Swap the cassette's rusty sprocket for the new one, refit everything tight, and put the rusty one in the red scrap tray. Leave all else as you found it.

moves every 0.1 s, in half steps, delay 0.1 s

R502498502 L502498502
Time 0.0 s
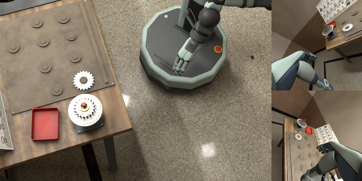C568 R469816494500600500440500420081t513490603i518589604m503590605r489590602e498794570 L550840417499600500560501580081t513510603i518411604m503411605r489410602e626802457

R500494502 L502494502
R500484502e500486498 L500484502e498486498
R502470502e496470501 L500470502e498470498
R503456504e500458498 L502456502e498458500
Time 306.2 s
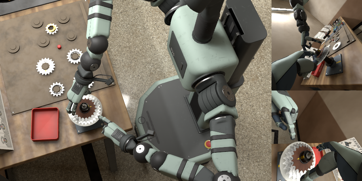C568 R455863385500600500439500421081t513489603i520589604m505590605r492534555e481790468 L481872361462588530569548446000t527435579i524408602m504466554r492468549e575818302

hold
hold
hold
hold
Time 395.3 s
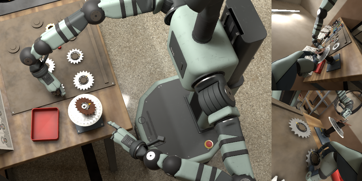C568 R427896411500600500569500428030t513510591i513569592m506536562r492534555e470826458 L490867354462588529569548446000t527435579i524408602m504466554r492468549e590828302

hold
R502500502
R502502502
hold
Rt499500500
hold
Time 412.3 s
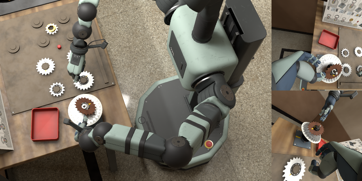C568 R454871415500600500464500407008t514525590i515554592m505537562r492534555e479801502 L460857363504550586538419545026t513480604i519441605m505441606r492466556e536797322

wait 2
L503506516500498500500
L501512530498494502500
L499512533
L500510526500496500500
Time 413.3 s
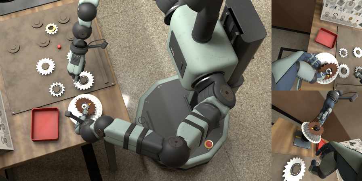C568 R454871415500600500464500407008t514525590i515554592m505537562r492534555e479801502 L460861371500551586537420547026t513480604i519441605m505441606r492466556e534798322

L502506514
L502506512
L503504508
hold
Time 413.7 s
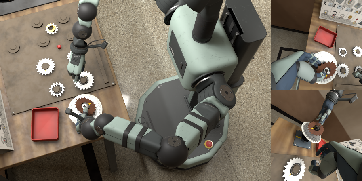C568 R454871415500600500464500407008t514525590i515554592m505537562r492534555e479801502 L460863374500551586537420547026t513480604i519441605m505441606r492466556e533799323

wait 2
Lt500497500i500503500m500504500
Lt500495500i500504500m500506500
hold
Lt500496500i500504500m500506499
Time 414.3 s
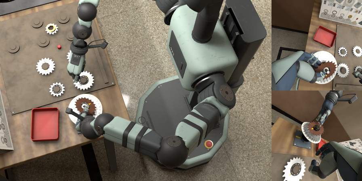C568 R454871415500600500464500407008t514525590i515554592m505537562r492534555e479801502 L460863374500551586537420547021t513478604i519443605m505444606r492466556e533799323

Lt500497500i500504500m500506499
Lt500496500i500504500m500505500
Lt500496500i500504500m500504500
Lt500496500i500504500m500505500
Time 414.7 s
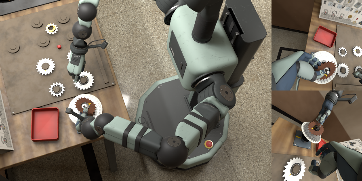C568 R454871415500600500464500407008t514525590i515554592m505537562r492534555e479801502 L460863374500551586537420547010t513473604i519449605m505452605r492466556e533799323

Lt500496500i500504500m500505500
Lt500496500i500505500m500505500
Lt500496500i500505500
Lt500496500i500505500m500501500
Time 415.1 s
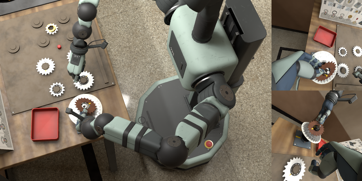C568 R454871415500600500464500407008t514525590i515554592m505537562r492534555e479801502 L460863374500551586537420547002t513469604i520453605m505456606r492466556e533799323

Lt500496498i500501499m500503498
Lt501489495i499504497m499507496r500500498
Lt502481492i498508496m499510494
Lt502480491i498508496m499510494r500500497
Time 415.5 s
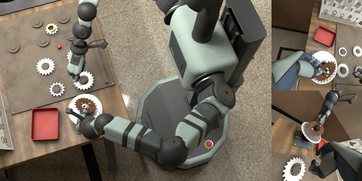C568 R454871415500600500464500407008t514525590i515554592m505537562r492534555e479801502 L460863374500551586537420547000t513467604i520456605m505457605r492466555e533799323

Lt502481492
Lr500500498
Lr500500498
Lt501482492r500500498
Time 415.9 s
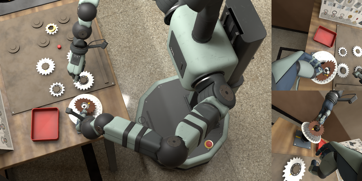C568 R454871415500600500464500407008t514525590i515554592m505537562r492534555e479801502 L460863374500551586537420547000t514466604i519456604m506458605r492466552e533799323

hold
Lr500500498
hold
L502496500
L502492500r500499498
L500488500
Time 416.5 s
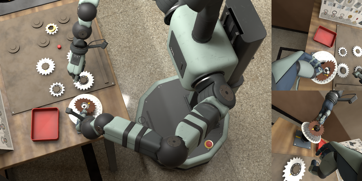C568 R454871415500600500464500407008t514525590i515554592m505537562r492534555e479801502 L460862374500551586537420547000t513466604i519456604m506458605r492466549e534798323

L500486498e498502500
L500484498
L500486498r500499499
L502488498
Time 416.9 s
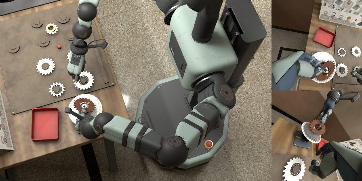C568 R454871415500600500464500407008t514525590i515554592m505537562r492534555e479801502 L459860374500551586537420547000t513466604i519456604m506458605r492465548e534798323

hold
hold
hold
L500490500
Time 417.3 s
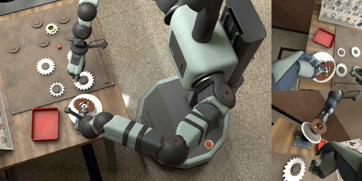C568 R454871415500600500464500407008t514525590i515554592m505537562r492534555e479801502 L459859373500551586537420547000t513466604i519456604m506458605r492464547e534798323

L500482498
L500478498
L502476498
L502472500
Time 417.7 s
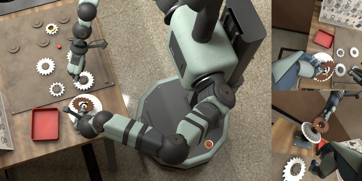C568 R454871415500600500464500407008t514525590i515554592m505537562r492534555e479801502 L459855373500551586537420547000t513466604i519456604m506458605r492464547e534796324

L502468500
L500468500
L502470500
L502480502
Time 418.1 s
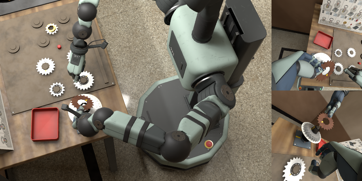C568 R454871415500600500464500407008t514525590i515554592m505537562r492534555e479801502 L459849373500551586537420547000t513466604i519456604m506458605r492464547e535793325

hold
hold
hold
B497500500
B490500500
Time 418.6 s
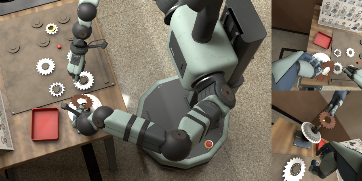C568 R454871415500600500464500407008t514525590i515554592m505537562r492534555e480801502 L459847373500551586537420547000t513466604i519456604m506458605r492464547e536792326

B479500500
B468500500
B458500500
B450500500
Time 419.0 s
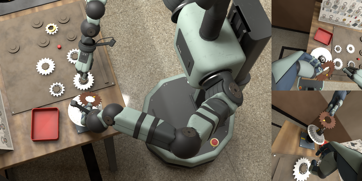C568 R466871420500600500465500407008t514525590i515554592m505537562r492534555e492801507 L471847377500551586537420547000t513466604i519456604m506458605r492464547e549792330

B443500500
L502500500 B438500499
B435500499
B435500500
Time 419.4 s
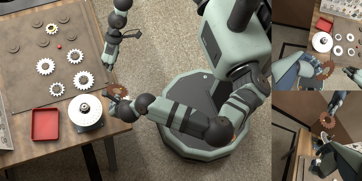C568 R492871428500600500464500407008t514525590i515554592m505537562r492534555e518801515 L497847386501551586537420547000t513466604i519456604m506458605r492464547e574792338

B436500500
Li499507497m498510494r500499500 B439500500
B444500500
B451500500
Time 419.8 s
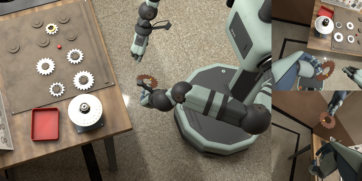C568 R518870437500600500464500407008t514525590i515554592m505537562r492534555e543801523 L523847394500551586538420547000t514466604i520456604m507458605r492464547e599792347

B458500500
B468500500
B479500500
B490500500
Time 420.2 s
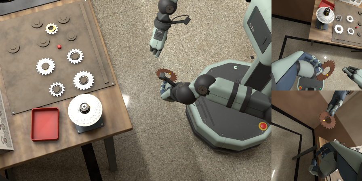C568 R532870441500600500464500407008t514525590i515554592m505537562r492534555e557802528 L537847399500551586538420547000t514466604i520456604m507458605r492463547e613792352

hold
hold
hold
hold
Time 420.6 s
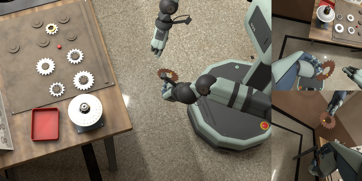C568 R531871441500600500464500407008t514525590i515554592m505537562r492534555e558802528 L536848399501551586537420547000t514466604i520456604m507458605r492463547e613792352

hold
hold
hold
hold
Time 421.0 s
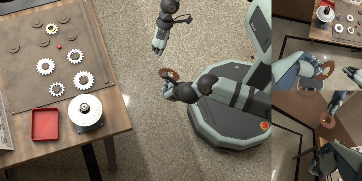C568 R532870442500600500464500407008t514525590i515554592m505537562r492534555e558801528 L537847399500551586537420547000t514466604i520456604m507458605r492463547e614792352

Lt500481491i498506498m497511494
hold
R506514511500498500500 L511510502497510507500
R508536523500496500500 L519526503494524515500
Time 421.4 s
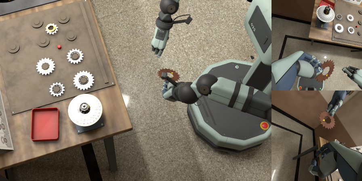C568 R532872442500600500465500406008t514525590i515554592m505537562r492534555e558802529 L538848399502552586540421547000t514465604i520455605m506458605r492463547e614792351

R508558537500494500500 L527544504491538522500t500482492i498508497m499510495
R508572547500492500500 L535556502488548526500
R513584553500492500500 L539560504487552531500
R513588555500492500500 L541562505485554533500i499509496m503507496
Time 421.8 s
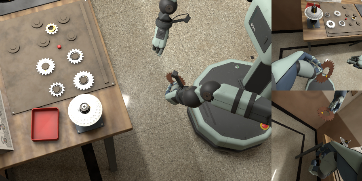C568 R534885450500600500469500405008t514525590i515554592m505537562r492534555e558808534 L544858399517559579564433537000t513466604i519454605m502459605r492463547e616795348

R513588555500490500500 L541562505485554533500
R513586553498490502500e509556533 L539562506487554531500
R513588555498490500500e511556531 L539562506487554531500i498507497m498510494
R511586555500492500500e510548523 L540562510485554531500
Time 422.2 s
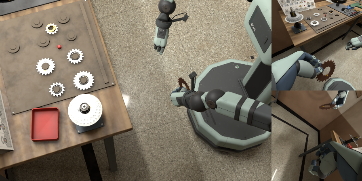C568 R537907464500600500477500403008t514525590i515554592m505537562r492534555e561822544 L554875400531575559590457506000t514466604i521455605m507458605r492463547e619800343

R511586553500492500500 L539560514485556533500
R513588555500490500500 L539562518487556532500
R513586553500490502500 L538568524488548528500e483534497
R511586553500492502500 L540574532489540522500e476540500
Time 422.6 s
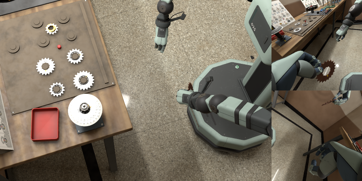C568 R539927476500600500484500401008t514525590i515554592m505537562r492534555e562831547 L562890403532587537593478472000t514466604i520455605m507458605r492463547e617805341

R511588555500492500500 L541578542491534520500
R513586555500490500500 L539580550493530519500
R512582551500490500500 L537582555493530517500
R512578547500492500500 L536580557493530517500
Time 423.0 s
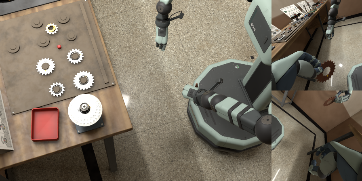C568 R541946487500600500491500400008t514525590i515554592m505537562r492534555e562840546 L569908413526594523586488451000t514466604i520455605m507458605r492463547e608815344

R510564537500494500500 L536578557493528517500
R506544527 L536580559493528517500
R505524515500498502500 L536580559493528517500e456574540
L536578557493530517500e463578545
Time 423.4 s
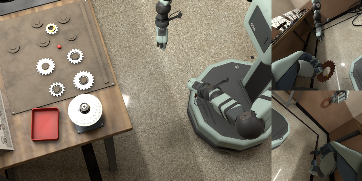C568 R542957494500600500495500400008t514525590i515554592m505537562r492534555e562847544 L576926426518598513574495433000t514466604i520455605m507458605r492463547e597830353

L536578557493530517500e469580548
R502498498500500500500 L536578557493528517500
L535576555493528517500
L533572551494526515500
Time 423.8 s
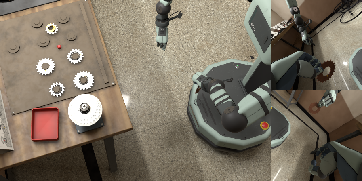C568 R542957494500600500495500400008t514525590i515554592m505537562r492534555e562847544 L583942437509600505560498420000t514466604i520455605m507458605r492463547e592843361

L527558542496522513500
L521542531496516511500
L511522516497508507500
L505508505
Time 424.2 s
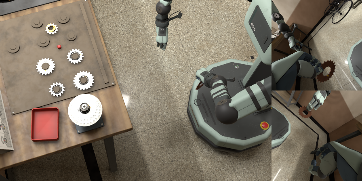C568 R542957494500600500495500400008t514525590i515554592m505537562r492534555e562847544 L587954446500600500548500412000t514466604i520455605m507458605r492463547e590856373

R502498500
hold
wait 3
R502504500e503510504 L502504498e501508496
R502512500e503520504 L502514498e501516496
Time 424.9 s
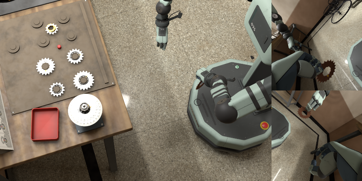C568 R542957494500600500495500400008t514525590i515554592m505537562r492534555e562848544 L587954446500600500548500412000t514466604i520455605m507458605r492463547e590857373

R502522500e500526500 L504524499e500524500
R502530498e500534498 L502530500e500530500
R502538500e499542496 L502538500e500538500
R500546500e497546494 L502546498e502544502
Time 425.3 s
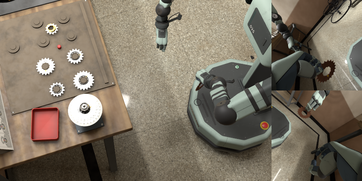C568 R543963494500600500495500400008t514525590i515554592m505537562r492534555e563855544 L587960446500600500548500412000t514466604i520455605m507458605r492463547e590864373

R502546498e497548492 L502548500e500546502
R502544498e499546496 L500544500e500544502
R502540500e500542498 L500540500t498482491i498507497m497511493e500540500
R502538500e500540498 L502538500e500538500
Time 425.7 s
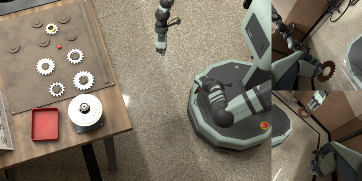C568 R542974494500600500495500400008t514525590i515554592m505537562r492534555e562865544 L587971446500600500548500412000t514466604i520455605m507458605r492463547e591874373

R502534500e500538498 L502536500e500536500
R502532500e500536498 L502534498t499482492m498510494e500534500
R502530500e500534500 L502532500e500532498
R502532498e498536498 L502532500e498534498
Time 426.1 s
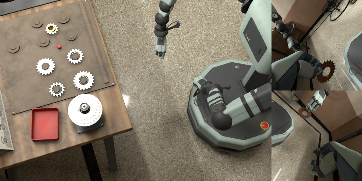C568 R543981494500600500495500400008t514525590i515554592m505537562r492534555e562871544 L587978446500600500548500412000t514466603i520455605m506459605r492463547e591880373

R500538500e498540498 L502536500e498538498
R502542500e500544498 L502542498e500542500
R502538500e500542500 L500540498e500540500
R502538500e500542498 L502540500e500540500
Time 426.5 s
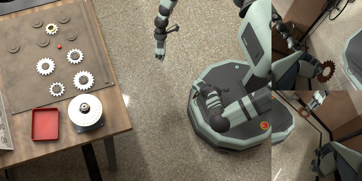C568 R543991494500600500495500400008t514525590i515554592m505537562r492534555e562882544 L587988445500600500548500412000t514466604i520455605m506459605r492463547e591891373

R502538500e500542498 L502538500e500538500
R502536500e500540498 L502536500e500536500
R500534500e498538498 L500534500e500534500
R500536498e498538498 L500536500e500536500
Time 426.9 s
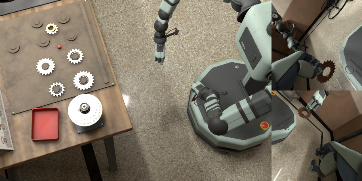C568 R543999494500600500495500400008t514525590i515554592m505537562r492534555e562890544 L587996446500600500548500412000t514466604i520455605m506459605r492463547e591899373

R502536498e498540498 L502538500e500538500
R502538500e500540498 L502538500e500540500
R500536500e500538500 L502536500e500536500
R502534500e500538500 L502534500e500534498
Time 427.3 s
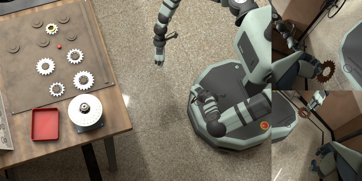C568 R542999494500600500495500400008t514525590i515554592m505537562r492534555e562899544 L587999446500600500548500412000t514466604i520455605m506459605r492463547e591908373

R502534500e500536500 L502534500e500536498
R502534500e498538498 L500536498e500536498
R500536500e500540498 L500538498e498538500
R500536500e500540500 L502536500e498536500
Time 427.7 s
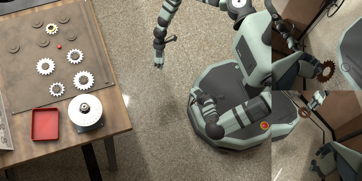C568 R543999494500600500495500400008t514525590i515554592m505537562r492534555e562907544 L587999446500600500548500412000t514466604i520455605m506459605r492463547e591916373

R502528500e501534504 L502528500e497532496
R502518498e501524504 L500518500e497524496
R502510500 L500510500
hold
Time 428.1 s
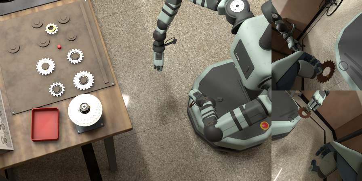C568 R543999494500600500495500400008t514525590i515554592m505537562r492534555e563912545 L587999446500600500548500412000t514466604i520455605m506459605r492463547e590921373

hold
hold
hold
L514506510
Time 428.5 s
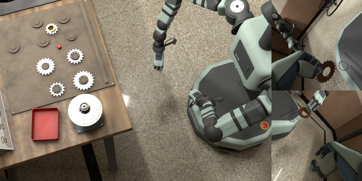C568 R543999494500600500495500400008t514525590i515554592m505537562r492534555e562912545 L587999446500600500548500412000t514466604i520455605m506459605r492463547e590921373

L526512522t498482492
L531512527500502500500
L531512527
L526514524
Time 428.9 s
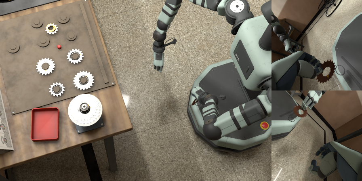C568 R543999494500600500495500400008t514525590i515554592m505537562r492534555e562912545 L593999451500600500547500412000t514466604i520455605m506459605r492463547e591926377

L522516521
L514518512
L507518505
hold
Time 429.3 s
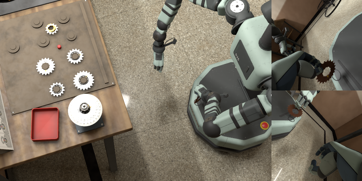C568 R543999494500600500495500400008t514525590i515554592m505537562r492534555e562912545 L596999454500600500547500412000t514466604i520455605m506459605r492463547e592930381

L500502500
hold
hold
L500506498
L500512498
